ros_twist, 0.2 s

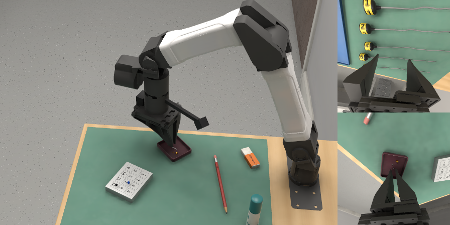R 376 -357 828, -1 1 -100, 44 90 1, 10. L 396 293 912, 2 -4 -100, -11 99 -4, 75. Camera 315 614 1797, 5 -74 -67, -100 -9 1

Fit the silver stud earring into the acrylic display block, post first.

right_twist: {linear: {x: -0.007, y: 0.003, z: -0.041}, angular: {x: 0.03, y: 0.12, z: -0.04}}
right_gripper: {position: 0.010}
left_twist: {linear: {x: 0.000, y: 0.000, z: 0.000}, angular: {x: 0.00, y: 0.00, z: 0.00}}
left_gripper: {position: 0.075}
